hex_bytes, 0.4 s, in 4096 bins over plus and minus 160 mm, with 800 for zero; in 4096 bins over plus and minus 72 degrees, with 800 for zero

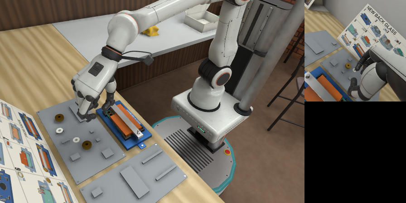R -117 524 489, -1 100 -2, -60 -2 -80, 14, tips 24 41 154, 24 92 157, 9 62 105, -14 57 94, -30 55 84. Base. Camera 616, 8 67 74, 99 -12 0

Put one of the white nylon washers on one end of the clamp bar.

7938FE841800802797E4B8027E27FF8057F77F87FF7FF8048017FE7F280380180A800800800
